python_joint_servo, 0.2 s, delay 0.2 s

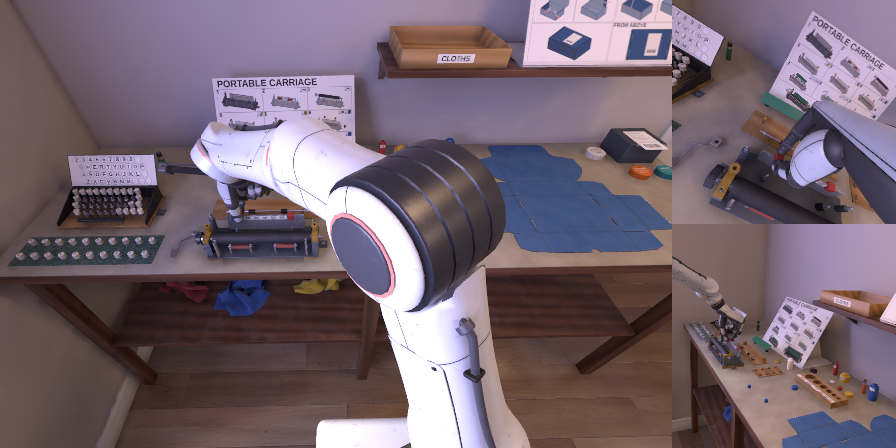R joints -38 20 94 -40 42 49, 625 386 75, -2 12 -99, 100 -1 -2, 1, tips 23 49 176, 23 79 178, 9 64 90, -15 60 80, -31 60 73. Torso joints 409. Base. Camera 23 156 628, 71 -2 -71, -2 -100 0
arm.servo_j([-0.656, 0.351, 1.645, -0.700, 0.733, 0.852])
arm.gripper.move(0.001)
arm.move_thumb(0.023, 0.049, 0.176)
arm.move_index(0.023, 0.079, 0.178)
arm.move_middle(0.009, 0.064, 0.090)
arm.move_ring(-0.015, 0.060, 0.080)
arm.move_little(-0.031, 0.060, 0.073)
torso.move(0.409)
base.move(0.000, 0.000, 0.000)

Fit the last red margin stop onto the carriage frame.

arm.servo_j([-0.710, 0.412, 1.555, -0.848, 0.902, 0.840])
arm.gripper.move(0.000)
arm.move_thumb(0.023, 0.062, 0.173)
arm.move_index(0.025, 0.066, 0.174)
arm.move_ring(-0.015, 0.061, 0.079)
arm.move_little(-0.030, 0.059, 0.073)
